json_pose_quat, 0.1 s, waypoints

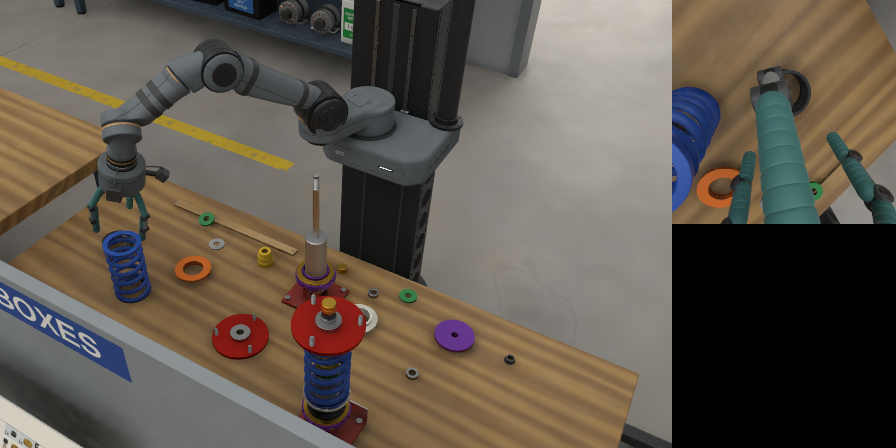R 590 -368 102, 0 -22 -98, -3 -98 22, 106. Base. Camera 1411 663 1159, -67 -37 -65, -50 87 2
{"arm": {"position": [0.590, -0.368, 0.102], "rotation": [0.109, 0.994, -0.017, 0.004], "gripper": 0.106}, "base": [0.000, 0.000, 0.000]}

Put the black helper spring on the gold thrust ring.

{"arm": {"position": [0.590, -0.369, 0.090], "rotation": [0.109, 0.994, -0.018, 0.004]}, "base": [0.000, 0.001, 0.000]}
